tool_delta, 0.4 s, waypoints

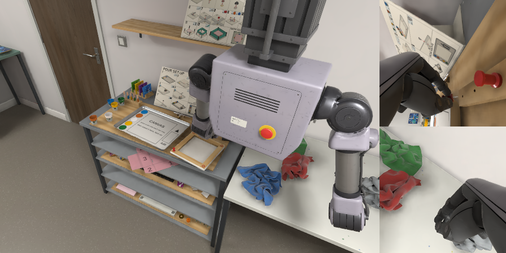R 712 773 764, -4 100 -8, 54 9 84, 0, tips 15 43 122, 21 53 126, 5 49 125, -12 42 60, -27 39 54. L 58 965 1282, -69 70 20, -4 24 -97, 0, tips 16 -37 125, 21 -54 126, 5 -44 67, -12 -42 59, -27 -39 54. Base. Camera 1019, 1 61 79, 100 -2 0

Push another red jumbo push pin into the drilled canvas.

R501500500500501498500t500501500i500497499m500501500r500500499l500500500 L507501503t502494498i499506498m500500501r500501501l500501501 B500500500
